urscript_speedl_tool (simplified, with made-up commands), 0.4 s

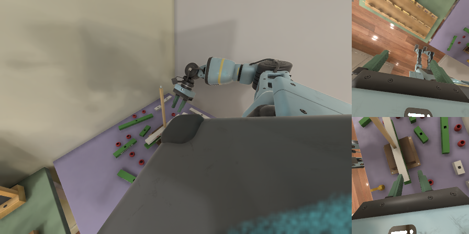R 4 426 499, -40 84 -35, -66 0 75, 38. L -386 2 -270, 0 100 0, 46 0 89, 110. Base. Head -63 45. Camera 550, 0 71 71, 100 0 0

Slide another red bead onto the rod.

right: speedl(in_tool([-0.093, 0.130, 0.025, -0.32, 0.49, 0.42]), a=5)
right: rq_move(166)
left: speedl(in_tool([0.000, 0.000, 0.000, 0.00, 0.00, 0.00]), a=5)
left: rq_move(0)
set_base([0.000, 0.000, 0.000])
set_head([0.00, 0.00])
